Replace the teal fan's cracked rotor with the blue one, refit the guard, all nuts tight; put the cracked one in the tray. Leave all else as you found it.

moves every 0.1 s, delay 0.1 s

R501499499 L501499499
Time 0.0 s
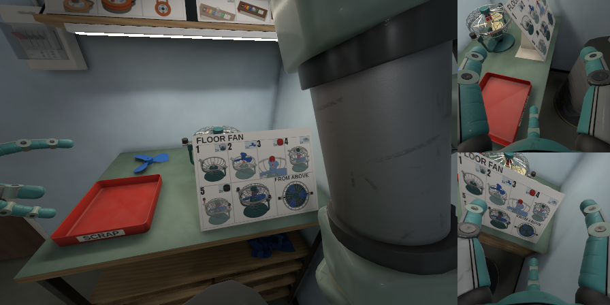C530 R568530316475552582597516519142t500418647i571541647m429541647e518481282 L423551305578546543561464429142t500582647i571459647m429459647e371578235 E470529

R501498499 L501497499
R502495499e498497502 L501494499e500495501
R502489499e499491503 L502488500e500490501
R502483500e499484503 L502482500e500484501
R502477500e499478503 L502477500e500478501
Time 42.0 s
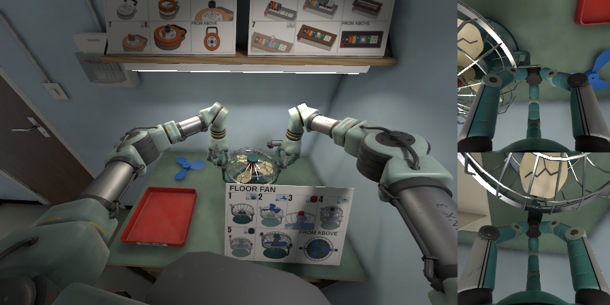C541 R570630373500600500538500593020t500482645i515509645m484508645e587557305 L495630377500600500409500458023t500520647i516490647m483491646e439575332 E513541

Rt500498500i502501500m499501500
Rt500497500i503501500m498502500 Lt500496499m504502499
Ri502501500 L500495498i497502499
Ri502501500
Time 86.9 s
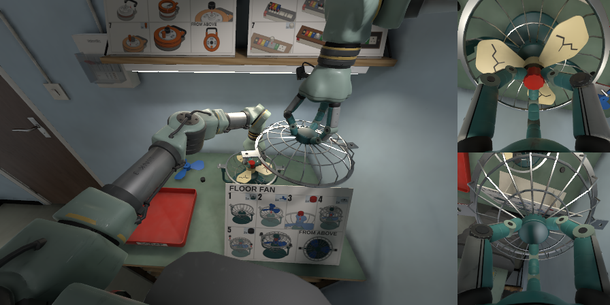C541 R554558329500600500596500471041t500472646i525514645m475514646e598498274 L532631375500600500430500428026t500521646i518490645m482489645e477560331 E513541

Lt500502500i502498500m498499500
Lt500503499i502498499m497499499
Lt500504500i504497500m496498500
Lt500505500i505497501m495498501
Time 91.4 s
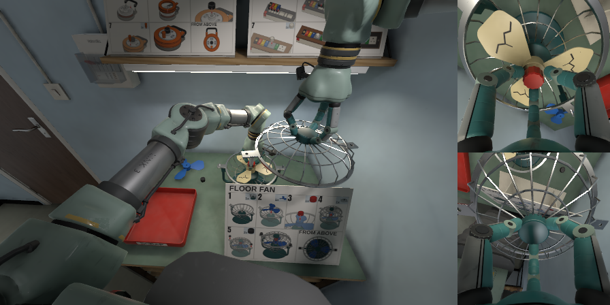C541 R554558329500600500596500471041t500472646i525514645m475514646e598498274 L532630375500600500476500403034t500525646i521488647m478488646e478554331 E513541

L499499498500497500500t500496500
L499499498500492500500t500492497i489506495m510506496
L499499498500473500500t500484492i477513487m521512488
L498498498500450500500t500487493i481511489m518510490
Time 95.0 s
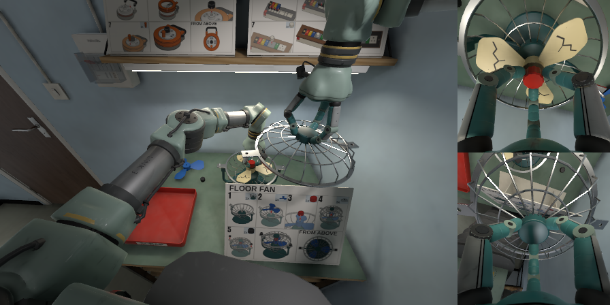C541 R554557329500600500596500471041t500472646i525514645m475514646e598498273 L532629375500600500431500428033t500525645i521488646m479488646e476559332 E513541

Lt500504501
Lm497498501
L499499498500504500500t500502501m498499501
L499500499500523500500
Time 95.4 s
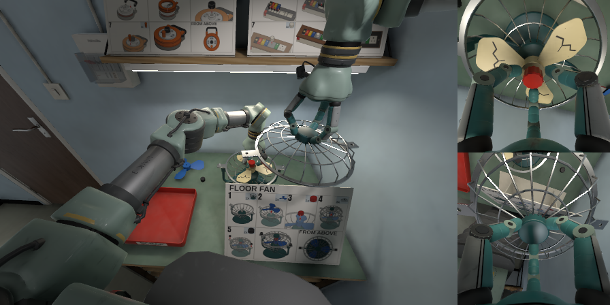C541 R554557329500600500596500471041t500472646i525514645m475514646e598498274 L532629375500600500430500428043t500529646i526485646m475485647e476559332 E513541

L499500499500545500500
L499500499501562500500
L499499498501571500500
L499499498501574500500
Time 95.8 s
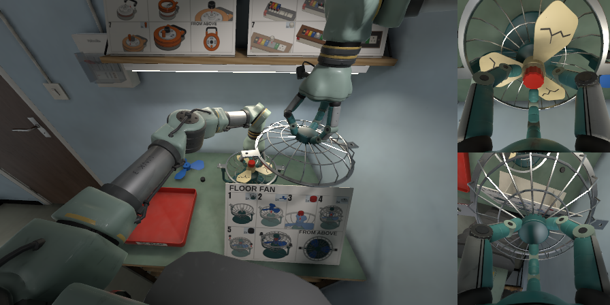C541 R554557329500600500596500471041t500472646i525514645m475514646e598498274 L532630376500600500403500476043t500530646i526485646m474485647e477558331 E513541

L499499498500576500500
L499499498500576500500
L499499498500576500500
L499498498500576500500
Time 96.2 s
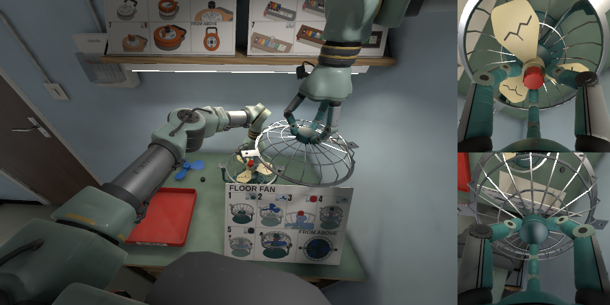C541 R554557329500600500596500471041t500472646i525514645m475514646e598498274 L532630376500600500416500555043t500530646i526485646m474485647e477557331 E513541

L499498498500576500500
L499498498500576500500
Ri466479477m535479475 L498498498501576500500
L498498498501576500500
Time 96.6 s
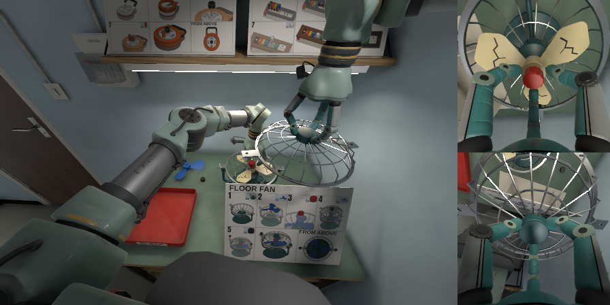C541 R554557329500600500596500471041t500472646i525514645m475514645e598498274 L532630376500600500484500599043t500530646i526485646m474485647e478557331 E513541

L498498498500576500500
L498499498500576500500
L498499498500576500500
L498499498500576500500
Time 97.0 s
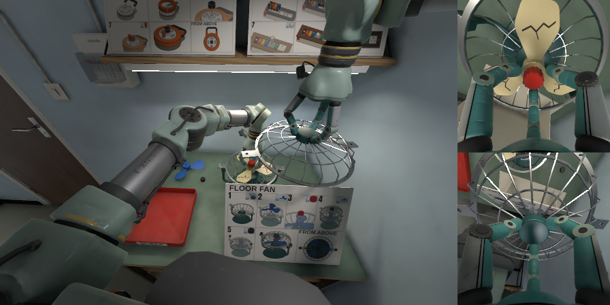C541 R554557329500600500596500471041t500472646i525514645m476515645e598498274 L532630376500600500562500579043t500530646i526485646m474485647e478556331 E513541

L499498498500576500500
L499498498500576500500
L499498498500576500500
L498499498500576500500
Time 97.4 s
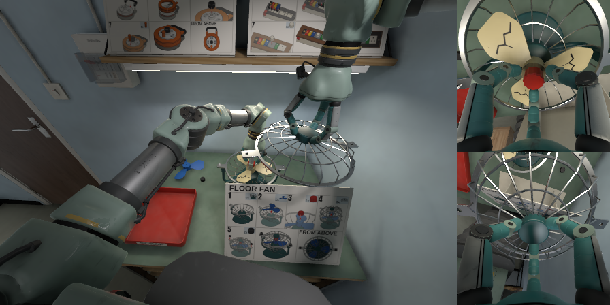C541 R554557329500600500596500471041t500472646i525514645m476515645e598498274 L532630376500600500600500508043t500530646i526485646m474485647e478555331 E513541

L498499498500576499500
L498499498500576499500
L498498498500576500500
L499498498501576500500
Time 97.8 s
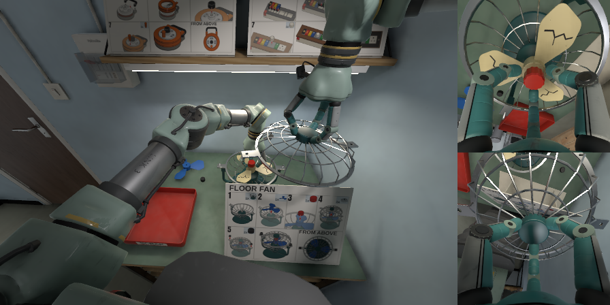C541 R554557329500600500596500471041t500472646i525514645m476515645e598498274 L532630376500600500573500432043t500530646i526485646m474485647e478555331 E513541

L499498498501576500500
L499499498500576500500
L498499498500572500500t500496500i497502500m504502500
Ri465480476m535478475 L498499498500552500500t500495500i496502500m505503500
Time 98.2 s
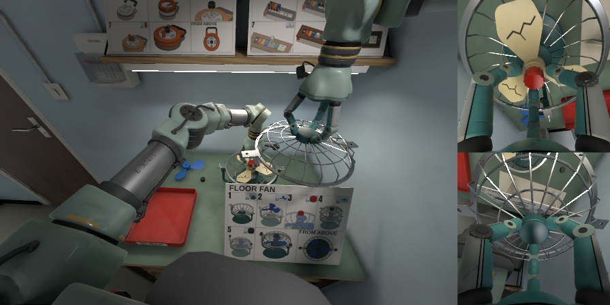C541 R554557329500600500596500471041t500472646i525514645m476515645e598498274 L532630376500600500500500400042t500529647i525485646m475485647e478555331 E513541

L499498498500528500500t500495500
L498498498500510500500t500495500i496502500m505503500
L499498498500501500500i496502500
L499498498500498500500t500497499i496502499m505503498
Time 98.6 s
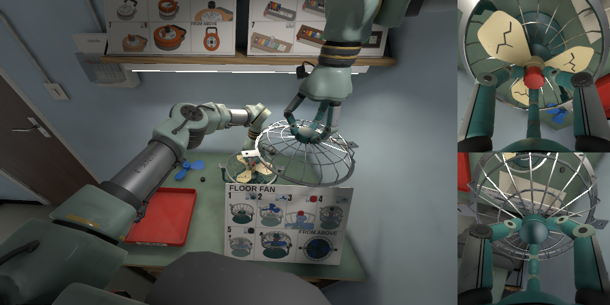C541 R554557329500600500596500471041t500472646i525514645m475514645e598498274 L532630376500600500476500403031t500524647i521488646m480488647e479554331 E513541

L499498498500492500500t500487494i485509492m516509491
L499499498500472500500t500480489i477514485m525514484
L499498498500450500500i478513486m523514485
L499498498500433500500t500483491i480511488m521513487
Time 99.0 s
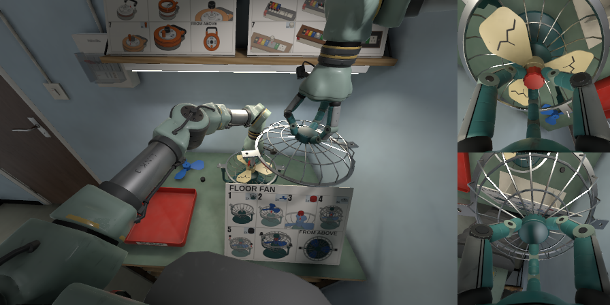C541 R554557329500600500596500471041t500472646i525514645m475514645e598498274 L532630376500600500500500400026t500522645i519490645m483489645e479555331 E513541

L499497498500424500500t500478489i474514484m526516483
L499497498500421500500t500473484i469517477m532520475
L499497498501419500500t500469480i465520471m536522469
L499497498501419500500t500468480i464521470m537523468
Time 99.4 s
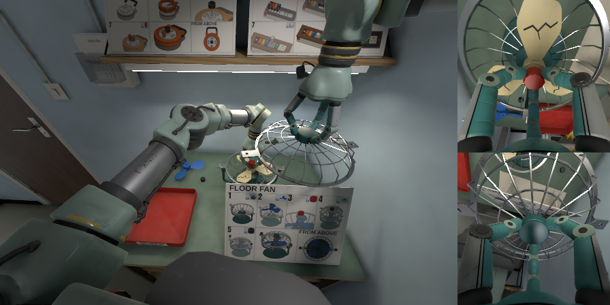C541 R554557329500600500596499471041t500472646i525514645m475514645e598498274 L532630376500600499574500433025t500521645i518490645m482490645e479555331 E513541

L499497498501419500500
L499497498500419500500t500468480i463522469m538523466
L499497498500419499500i464522469
L499497498500418499500
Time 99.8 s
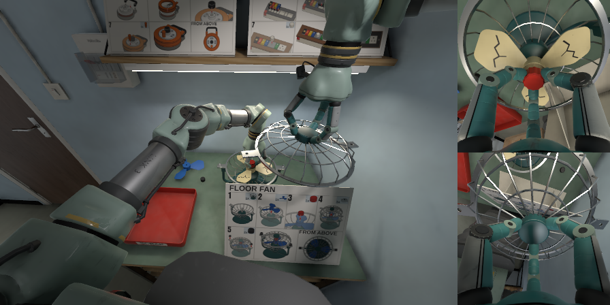C541 R554557329500600500596499471041t500472646i525514645m475514645e598498274 L532630375500600500599500514025t500521645i517489644m482489645e478555331 E513541

L499497498500418500500
L499497498500419500500
L499497498500419500500t500469480i464521470m537523467
L499497498500419500500
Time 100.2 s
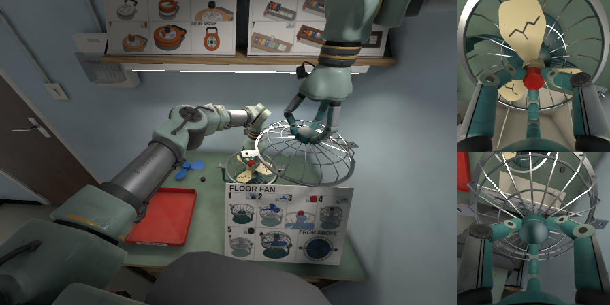C541 R554557329500600500596499471041t500472646i525514645m475514645e598498273 L532630375500600500552500585025t500521645i518489645m483489645e478556331 E513541

L499497498500419500500
L499497498500419500500
L499497498500419500500
L499497498500419500500
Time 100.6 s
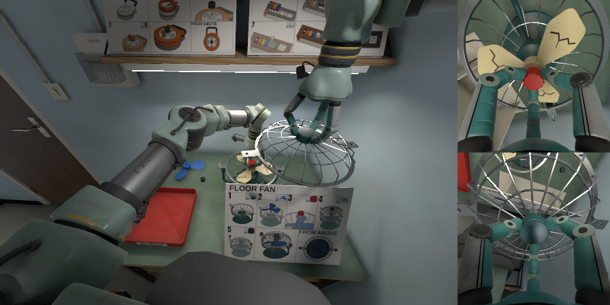C541 R554557329500600500596499471041t500472646i525514645m475514645e598498273 L532630375500600500467500594025t500521645i518489645m483489645e478556331 E513541

L498497498500419500500
L498497498500418500500
L499497498500418500500
L499497498500419500500
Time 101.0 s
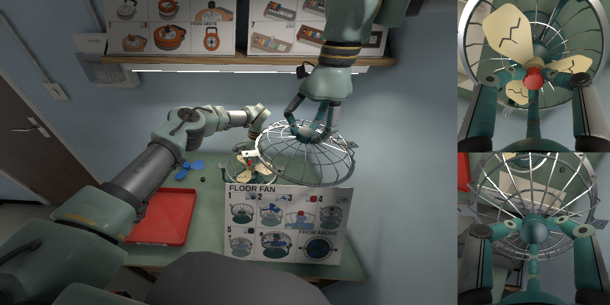C541 R554557329500600500596500471041t500472646i525514645m475514645e598498273 L532630375500600500406500534025t500521645i518489645m483489645e477557331 E513541

L499497498500419500500
L499497498500419500500
L498497498500423500500e503509500
L498497498500443500500
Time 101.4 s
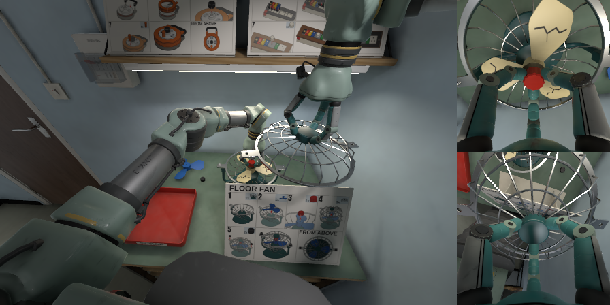C541 R554557329500600500596500471041t500472646i525514645m475514645e598498273 L532630375500600500413500450025t500521645i518489644m483489645e477558331 E513541

Lt500475486i471517479m530519477
L499496498t500491497i489507495m512508495
L499496498500495500500t500501500i501500500m499500500
Lt500502500i501499500m498499500
